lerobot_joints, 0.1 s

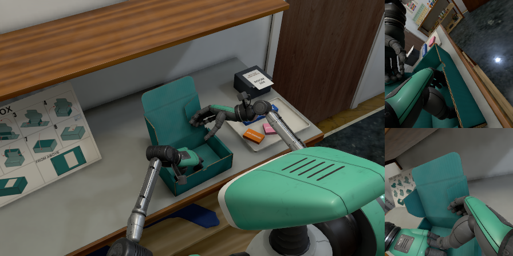R joints 44 29 -15 83 78 -61 25, 633 -142 140, -4 85 -53, 100 5 0, 72, tips 15 3 125, 21 90 126, 4 91 126, -13 91 122, -28 92 108. L joints 62 13 -53 74 67 -68 -48, 567 -54 18, 16 -1 -99, -6 100 -2, 61, tips 15 -9 125, 21 -85 126, 4 -85 125, -13 -86 122, -28 -88 109. Torso joints 212. Base. Camera -205 362 1110, 62 -35 -70, -50 -87 -1
{"right_j1.pos": 44.3, "right_j2.pos": 29.5, "right_j3.pos": -14.6, "right_j4.pos": 83.2, "right_j5.pos": 78.2, "right_j6.pos": -61.4, "right_j7.pos": 25.1, "right_grip.pos": 75, "right_thumb_x.pos": 15.2, "right_thumb_y.pos": 3.1, "right_thumb_z.pos": 124.7, "right_index_x.pos": 21.3, "right_index_y.pos": 90.3, "right_index_z.pos": 125.6, "right_middle_x.pos": 4.3, "right_middle_y.pos": 90.5, "right_middle_z.pos": 125.9, "right_ring_x.pos": -13.0, "right_ring_y.pos": 91.1, "right_ring_z.pos": 121.9, "right_little_x.pos": -27.8, "right_little_y.pos": 92.5, "right_little_z.pos": 108.0, "left_j1.pos": 62.2, "left_j2.pos": 12.9, "left_j3.pos": -52.9, "left_j4.pos": 73.8, "left_j5.pos": 67.2, "left_j6.pos": -67.9, "left_j7.pos": -47.6, "left_grip.pos": 63, "left_thumb_x.pos": 14.8, "left_thumb_y.pos": -9.0, "left_thumb_z.pos": 124.8, "left_index_x.pos": 20.7, "left_index_y.pos": -84.6, "left_index_z.pos": 126.1, "left_middle_x.pos": 4.3, "left_middle_y.pos": -85.3, "left_middle_z.pos": 125.2, "left_ring_x.pos": -12.7, "left_ring_y.pos": -86.4, "left_ring_z.pos": 121.7, "left_little_x.pos": -27.5, "left_little_y.pos": -88.4, "left_little_z.pos": 109.1, "t1.pos": 211.6, "forward.pos": 0.0, "left.pos": 0.0, "turn_left.pos": 0.0}

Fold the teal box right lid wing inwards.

{"right_j1.pos": 37.1, "right_j2.pos": 33.4, "right_j3.pos": -11.3, "right_j4.pos": 92.1, "right_j5.pos": 79.6, "right_j6.pos": -61.6, "right_j7.pos": 27.4, "right_grip.pos": 77, "right_thumb_x.pos": 15.1, "right_thumb_y.pos": 3.3, "right_thumb_z.pos": 124.7, "right_index_x.pos": 21.3, "right_index_y.pos": 90.5, "right_index_z.pos": 125.6, "right_middle_x.pos": 4.1, "right_middle_y.pos": 94.0, "right_middle_z.pos": 125.2, "right_ring_x.pos": -13.1, "right_ring_y.pos": 93.8, "right_ring_z.pos": 121.3, "right_little_x.pos": -27.8, "right_little_y.pos": 92.2, "right_little_z.pos": 108.0, "left_j1.pos": 61.6, "left_j2.pos": 12.2, "left_j3.pos": -53.6, "left_j4.pos": 71.7, "left_j5.pos": 67.0, "left_j6.pos": -67.2, "left_j7.pos": -48.8, "left_grip.pos": 60, "left_thumb_x.pos": 15.9, "left_thumb_y.pos": -14.0, "left_thumb_z.pos": 124.8, "left_index_x.pos": 21.2, "left_index_y.pos": -85.6, "left_index_z.pos": 126.1, "left_middle_x.pos": 4.3, "left_middle_y.pos": -84.6, "left_middle_z.pos": 125.2, "left_ring_x.pos": -12.7, "left_ring_y.pos": -86.3, "left_ring_z.pos": 121.7, "left_little_x.pos": -27.6, "left_little_y.pos": -88.9, "left_little_z.pos": 109.1, "t1.pos": 210.6, "forward.pos": 0.0, "left.pos": 0.1, "turn_left.pos": 0.0}
